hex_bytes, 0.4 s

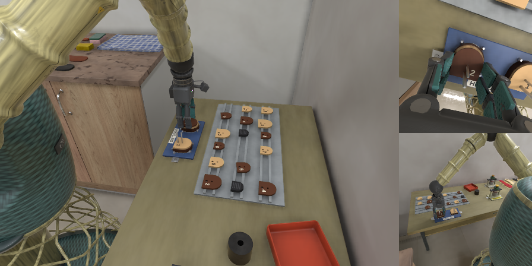R -69 552 803, 1 100 -1, -20 0 -98, 52. Base. Camera 591, -2 61 79, 100 4 0

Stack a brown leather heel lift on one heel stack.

8037FD8067FB7FA7E9728800800800
